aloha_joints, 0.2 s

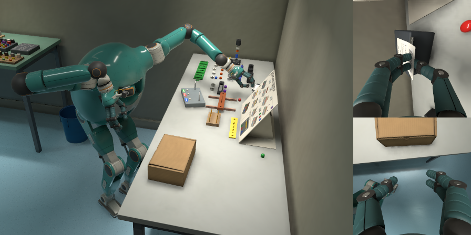R joints 128 110 -73 127 -71 81 -68, 439 -297 197, 32 16 -93, 46 -89 1, 60, tips 0 -40 145, 12 38 147, -12 38 147. L joints 129 126 -122 110 -146 24 -108, 533 612 82, 81 27 -52, -50 -16 -85, 0, tips 0 5 144, 12 -8 146, -12 -8 146. Torso joints 352. Base. Camera 1360 -1003 943, -56 64 -53, 74 67 3
[2.244, 2.199, -2.122, 1.914, -2.543, 0.422, -1.892, 0.00, 0.000, 0.005, 0.144, 0.012, -0.008, 0.146, -0.012, -0.008, 0.146, 2.235, 1.914, -1.271, 2.223, -1.235, 1.407, -1.194, 0.48, 0.000, -0.040, 0.145, 0.012, 0.038, 0.147, -0.012, 0.038, 0.147, 0.352, 0.000, 0.000, 0.000]

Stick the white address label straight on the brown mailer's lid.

[2.237, 2.199, -2.115, 1.915, -2.530, 0.424, -1.902, 0.00, 0.000, -0.012, 0.133, 0.012, 0.009, 0.138, -0.012, 0.009, 0.138, 2.235, 1.914, -1.271, 2.223, -1.234, 1.407, -1.194, 0.48, 0.000, -0.040, 0.145, 0.012, 0.037, 0.147, -0.012, 0.037, 0.147, 0.352, 0.000, 0.000, 0.000]
